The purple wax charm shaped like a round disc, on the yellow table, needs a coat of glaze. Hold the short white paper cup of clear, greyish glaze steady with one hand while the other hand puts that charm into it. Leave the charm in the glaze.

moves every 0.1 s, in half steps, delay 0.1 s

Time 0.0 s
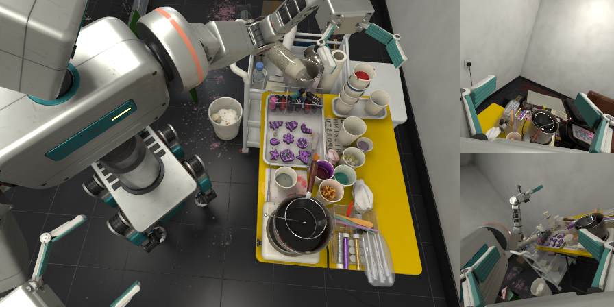C565 R444625260573507568561537430144e358695229 L567606346518507402402489482144e520672441

hold
R498492501e482484491 L499490503
R497474504499500498500e451452477 L496472504499500498500e499480503
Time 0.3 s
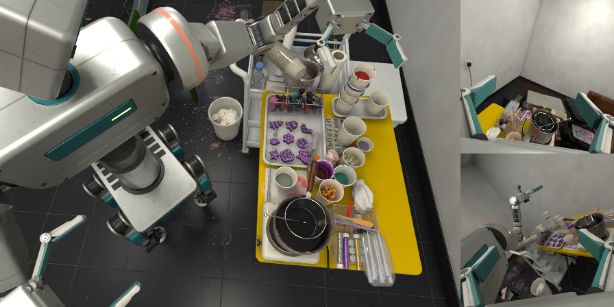C565 R444625260573507568561537430144e358695229 L567606346518507402402489482144e520672441

R496452504496500497500e427416469 L495450507496500497500e498460505
R496436504e417390467 L494434505e500442509
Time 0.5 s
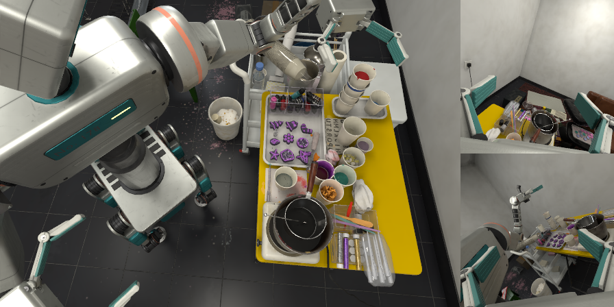C565 R444623260573507568562536430144e356693228 L567604346518506402402489482144e521671441

R496432502e422382474 L497432504e501430511
R502438499e431390483 L502438499e501430511
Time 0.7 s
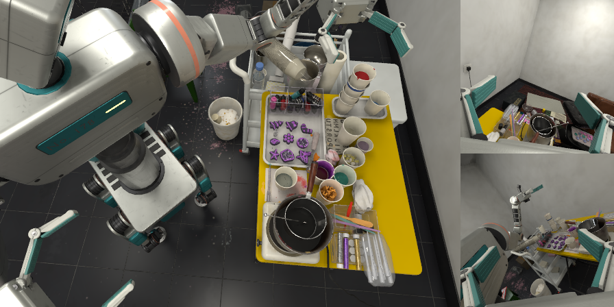C565 R443618261573507568562535430144e350685225 L566598347517505402402490482144e520667442

R503446496503500501500e439398490 L504448496503500501500e498434510
R503456496e442404495 L504456496e495440509
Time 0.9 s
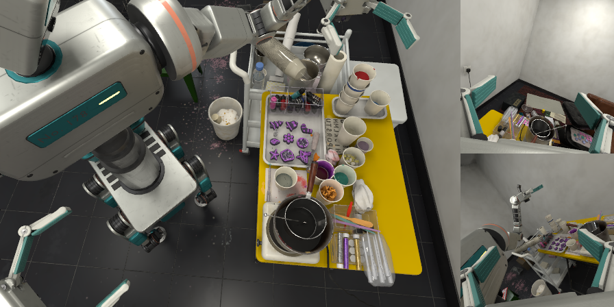C565 R443613261573507568562535430144e344676223 L566593347517505402402490482144e521662443

R502470495504500503500e442414500 L504472496504500503500e490450507
R504486494e453438499 L504486494
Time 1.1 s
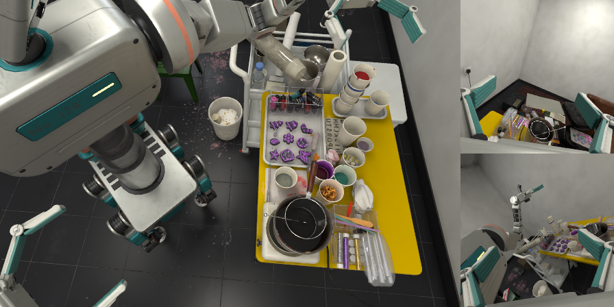C565 R444609261573507568562535430144e340668222 L567590346517506402402490482144e520656443

L503498496
hold
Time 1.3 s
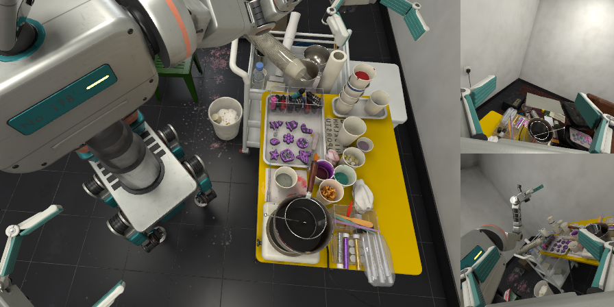C565 R444608260573507568562536430144e335661222 L567589346517507402402489482144e520653444

R502498499500502500500
hold
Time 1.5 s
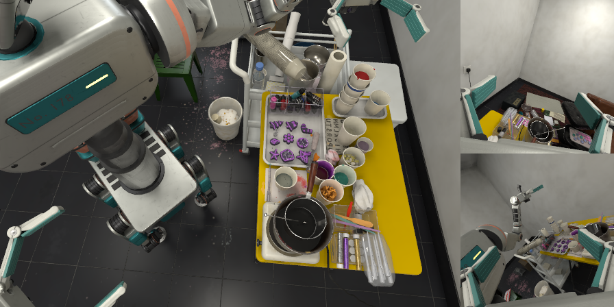C565 R444608260573507568562537430144e334660222 L567589346517507402402489482144e519653444

R498498501
R500500500500500500483 L500500500500498500486
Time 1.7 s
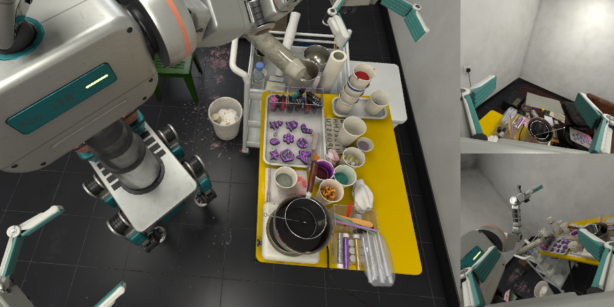C565 R444608260573507568561537430144e334660222 L567589346517507402402489482144e519653444

R511514508504498504500 L497520504505496502500
R525530519510498511465 L493548508511494504471
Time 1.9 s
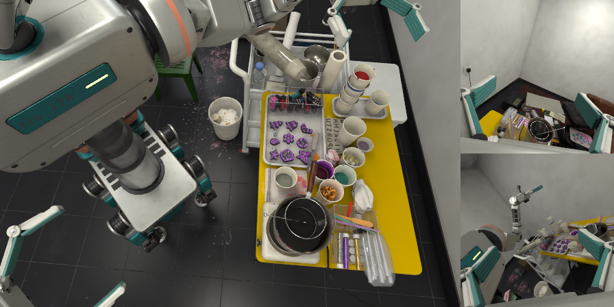C565 R444608260573507568561537430140e333660222 L567589346518507402402489482144e519653444

R543554532518496518500 L487584515520490508500
R559572542525496523484 L486612520525486510472
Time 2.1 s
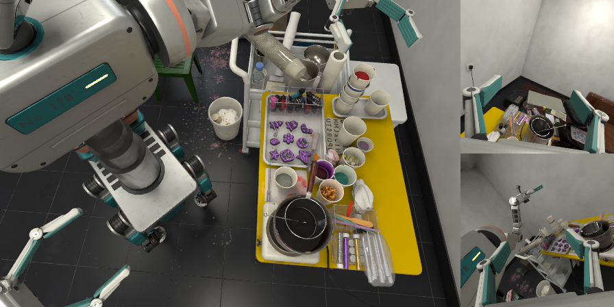C565 R446611262572507569561541432109e334661222 L566593347519510402403488480117e518654445

R569586550529494528500 L483632524530484512500
R574592555533494531479 L482642527533482513485
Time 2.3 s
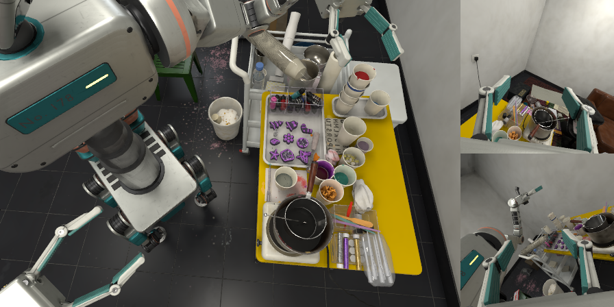C565 R451616265571507570559549436092e337663224 L565602348523517404404487475101e514656446

R577594556533494531500 L482646527536482514500
R577596556532494533479 L484646526536482514484
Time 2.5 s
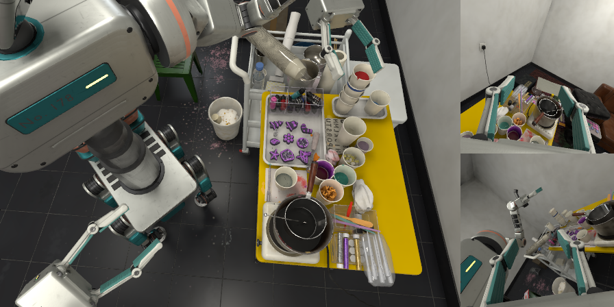C565 R457624269569506572555560442075e341666226 L564613350527526407406486469087e509659449

R577596556531494531500 L484646526536484514500
R577596556531494531479 L486646525536484514485
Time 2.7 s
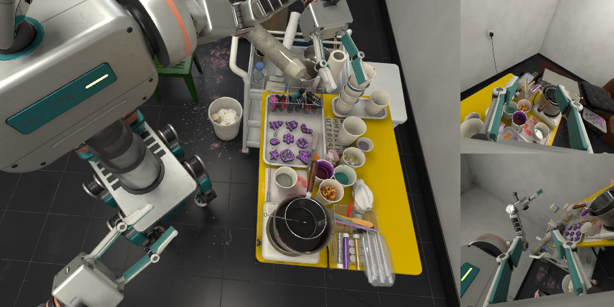C565 R463631274567505574551569449058e345670228 L563625352530536412408486463072e503661452

R576596559531494531500 L486648525536482514500
R577596556532494533486 L487648524536482514491
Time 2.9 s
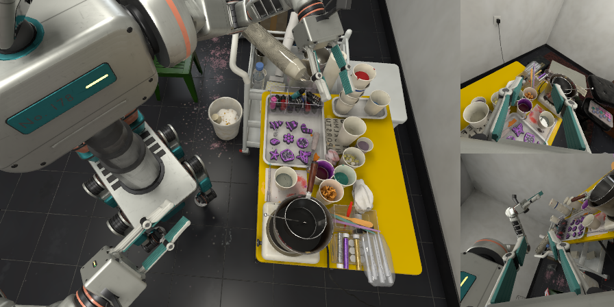C565 R469639278565504576546577456040e350673231 L561636354532545417410487458059e498662455

R577596556532494533500e563540551 L488648521536482514500
R577596556532494533500 L490646521536482514500
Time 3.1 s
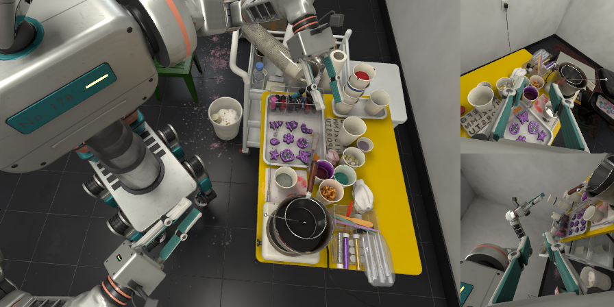C565 R475646282563503577539585464030e354676234 L561648356535554423413488452051e493662457

R578596558531494531500 L489648519536482514500
R578596558531494531500 L489648519536482514500
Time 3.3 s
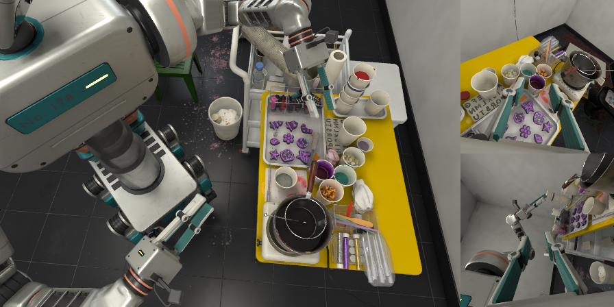C565 R481654287561502579532591473030e360679239 L560660357536562430416489447051e490661460

R577596556531494531500 L489648514536482514500
R576596554531494531500 L488646512536482514500
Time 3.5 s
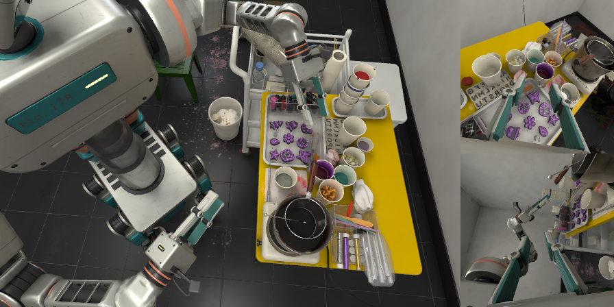C565 R487661291560500580525595482030e365682243 L559672359537570438419491442051e489660461

R570588552528496531500 L488638508535482512500
R563580547527496527500 L492626506532484511500
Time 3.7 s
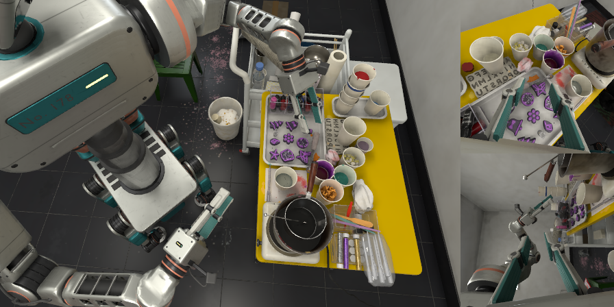C565 R493669296558497581517598491030e371683247 L558683359537577447422494437051e490658462

R553564539520496523500 L495604503525488510500
R541550529515498517500 L498580501520490508500
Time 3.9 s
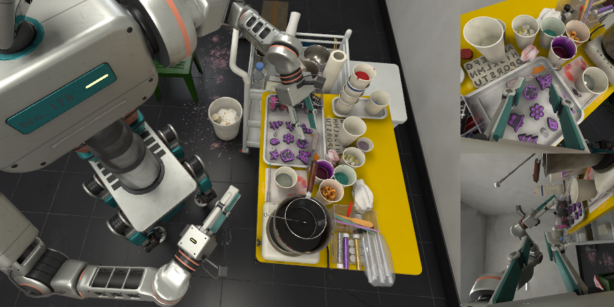C565 R498675299557496582510600498030e376684252 L558693360537582456425497434051e493657461

R525532519510500511500 L500550500
R512516510505500506500
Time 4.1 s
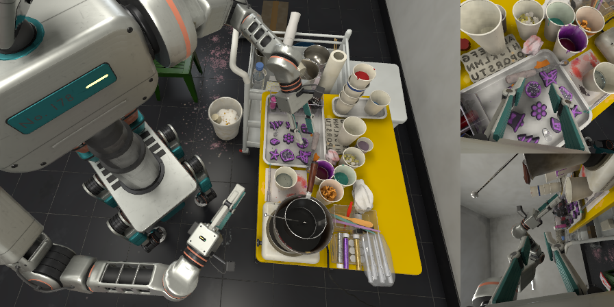C565 R501679302556495582505600503030e380685255 L557700360536585461427499432051e496656460

R504506503
L500502500
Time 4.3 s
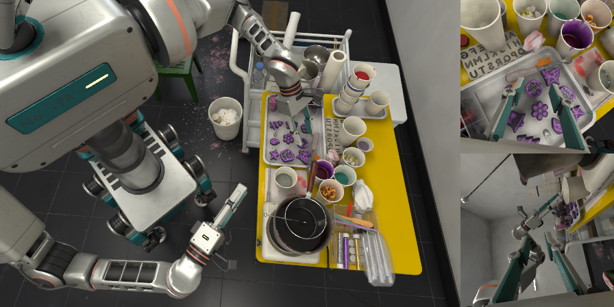C565 R502680303557494582504600504030e381685256 L557702360536586462428500431051e497656460

hold
hold
L504514498
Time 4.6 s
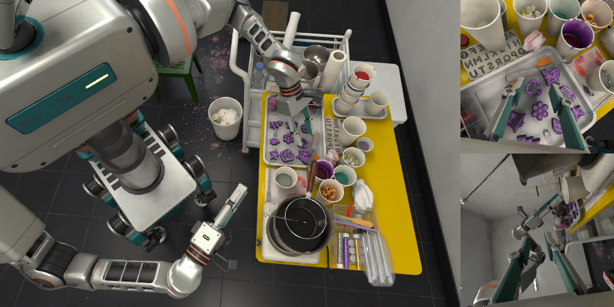C565 R502680303557494582503600505030e381685256 L558702360536586463428500431051e497656460

L508528498
L510538497
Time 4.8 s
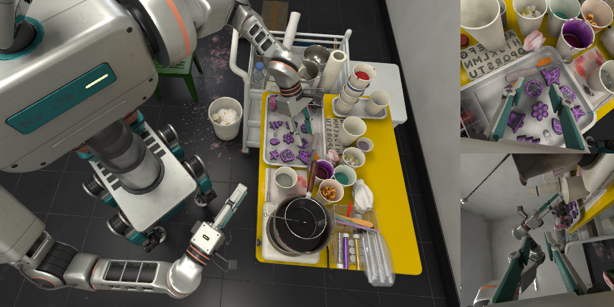C565 R502680303557495582503600504030e381685256 L558703360536586463428500431051e497656459

L508538498
L504534498
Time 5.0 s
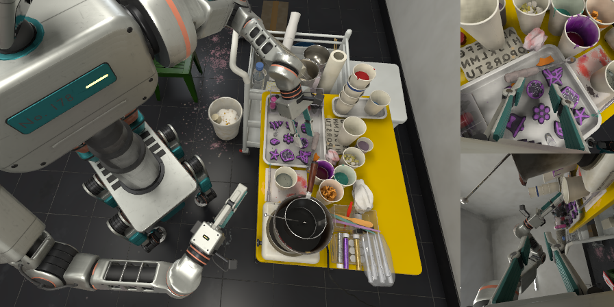C565 R502680303557495582503600504030e381685256 L559706360536586463428500431051e497657459

L502530499
L500522500
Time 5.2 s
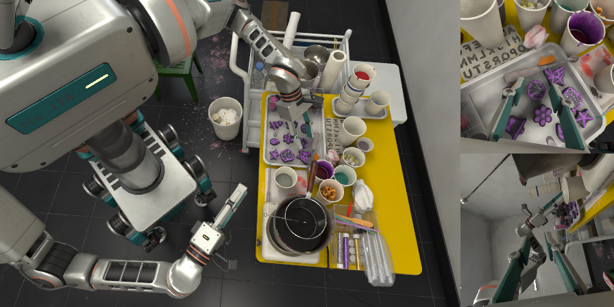C565 R502680302557495582503600504030e381685256 L559708359536586463428500431051e496658458

hold
hold
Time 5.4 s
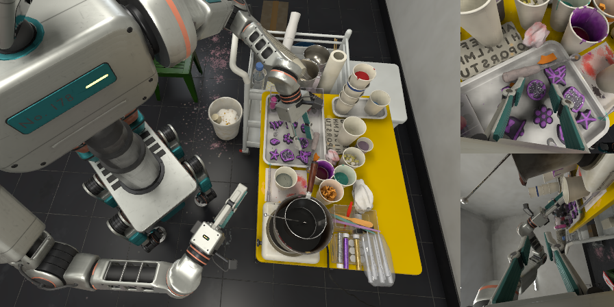C565 R502680302557495582503600504030e381685256 L559710359535586462428500431051e496659458

L500500500502500499485
hold
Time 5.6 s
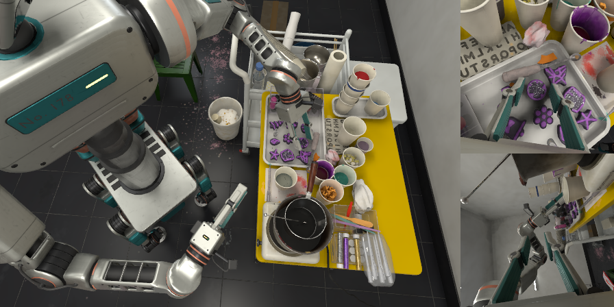C565 R502680302557495582503600504030e381685256 L559710359536586462428500431051e495660458

hold
hold
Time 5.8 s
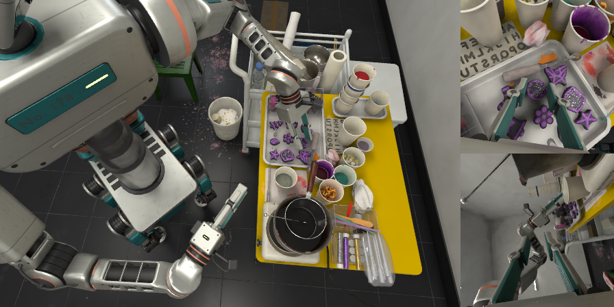C565 R502680302557495582503600504030e381685256 L559711359536586463428501431039e496659458

hold
L500500500500500500495
hold
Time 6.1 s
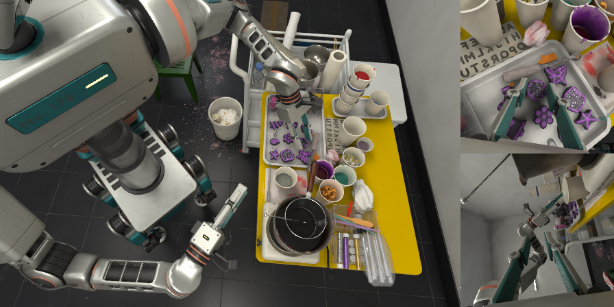C565 R502680302557495582503600504030e381685256 L559710359536586463428501431039e496659458

hold
L500476500500506500500
L499448498500512500500
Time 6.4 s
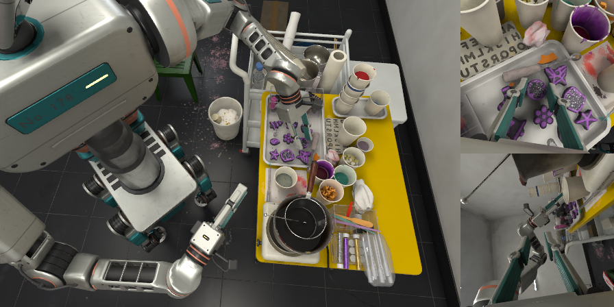C565 R502680302557495582503600504030e381685256 L559710359536586463428501431039e496659458

L496410496500522500500
L488388490501530502500e539446512
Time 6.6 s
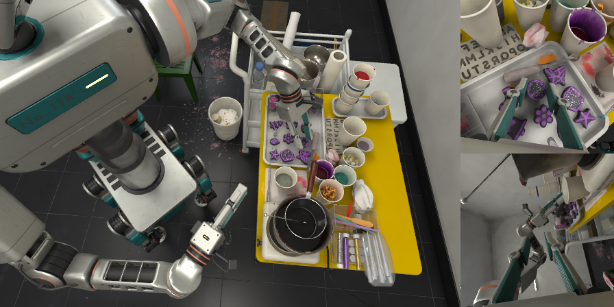C565 R502680303557495582503600504030e381685256 L559708359535586462426501433039e497658459

L480380481501538502500
L471384472503544501500
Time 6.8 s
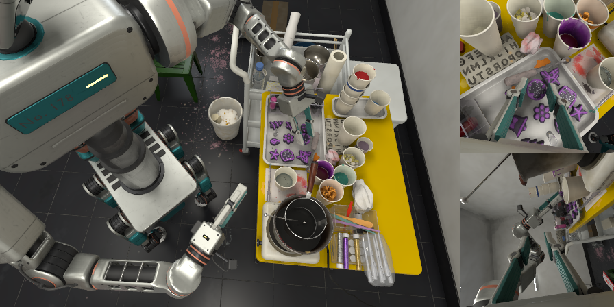C565 R502680303557495582503600504030e381685256 L558700359533586460422501438039e499654460

L461400466503548501500
L454416460503548501500
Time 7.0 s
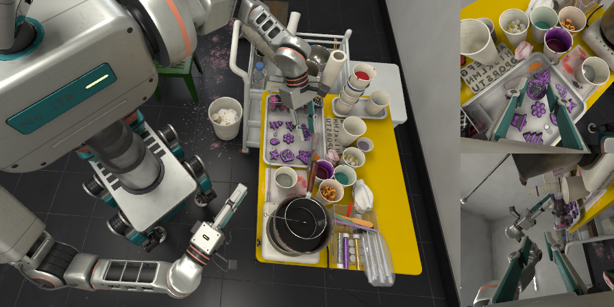C565 R502680303557494582503600505030e381685256 L557690357528586457415501447039e503649460

L448434454501550502500
L444448450501548502500
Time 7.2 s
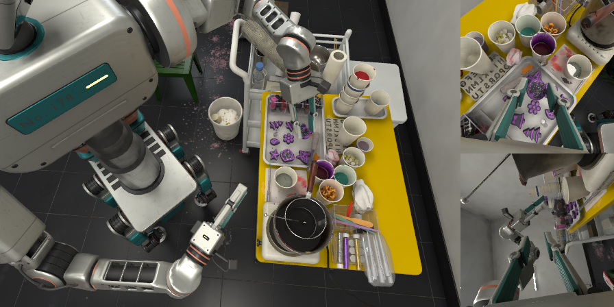C565 R502680303557494582503600504030e381685256 L553683354522586455409501459039e507645460

L442460446501550502500
L439470445501548502500
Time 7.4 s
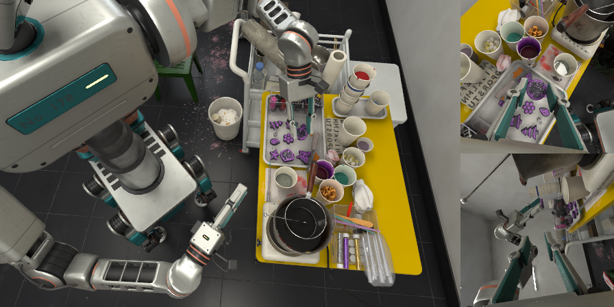C565 R502680303557495582503600504030e381685256 L549678350515587453404501471039e511642459

L437478444501550502500
L433486441500548500500
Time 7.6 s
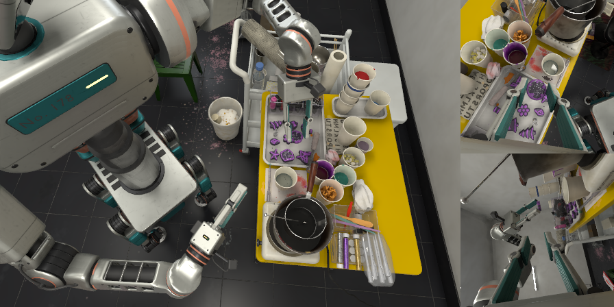C565 R502680302557495582503600504030e381685256 L544675346509587452401501484039e515638457

L431492441500550500500
L429496437500550500500
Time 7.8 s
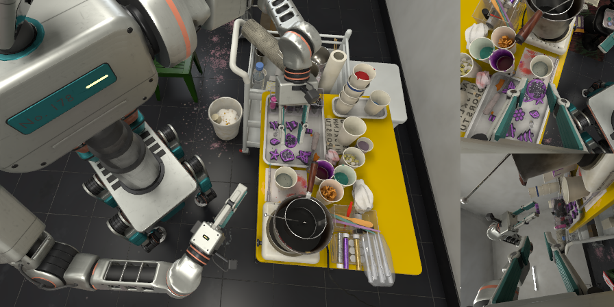C565 R502680303557495582503600504030e381685256 L539674342502587451400501497039e520633454

L429498437501550502500
L430500439501548502500
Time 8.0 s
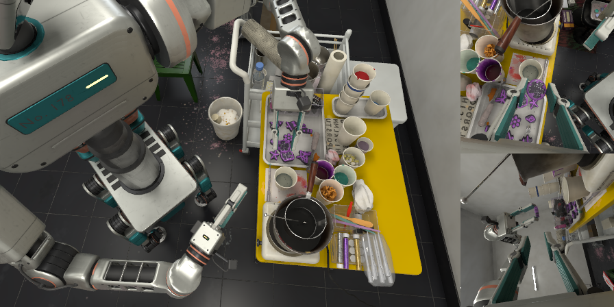C565 R502680303557495582503600504030e381685256 L534674337496588452401502511039e525627451

L431502441501548502500
L433502441501546502500e553332400
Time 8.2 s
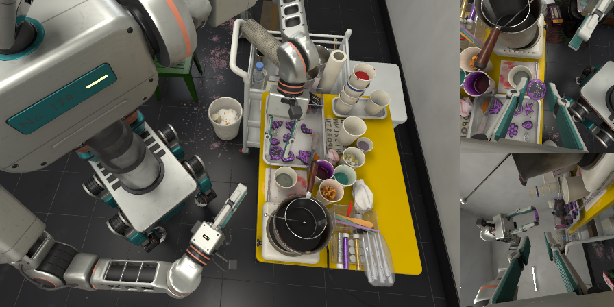C565 R502680303557495582503600504030e381685256 L528674332489588454403501524039e531616446

L437502444499544503500e542366395
L440502447499538503500e533406399
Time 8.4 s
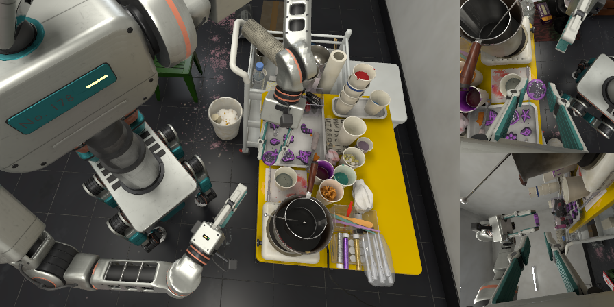C565 R502680303557494582503600504030e381685256 L523674327484588456407501537039e536600439

L452502457498532501500
L464502467498524501500
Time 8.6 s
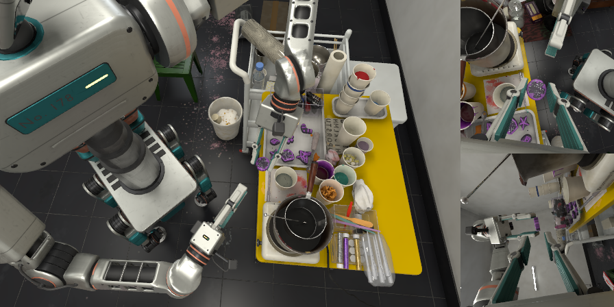C565 R502680303557494582503600505030e381685256 L518674323478589459412500547039e539591430

L479500479
hold
